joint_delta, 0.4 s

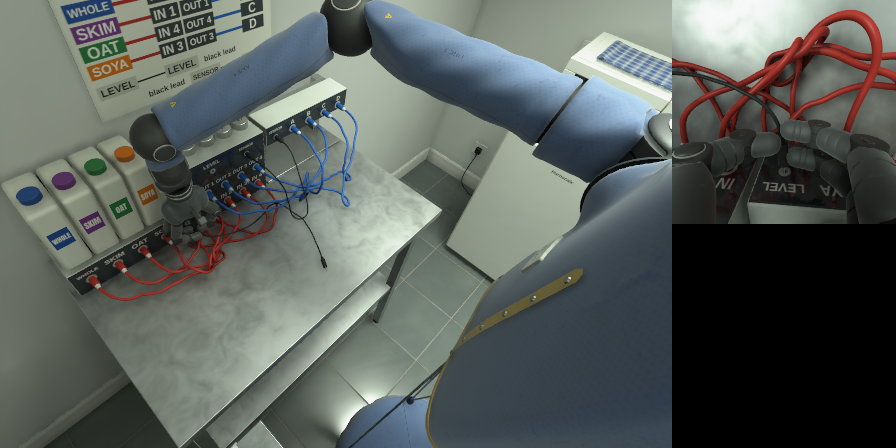R joints 94 5 -117 76 -70 5 84, 848 49 52, 5 -11 -99, 22 97 -10, 2, tips 0 -15 158, 15 6 160, -15 14 161. Torso joints 800. Base. Camera 244 391 898, 31 -55 -77, -80 -59 10

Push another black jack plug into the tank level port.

R489498495487510486499498t500504498i500497498m500496498 B500500500
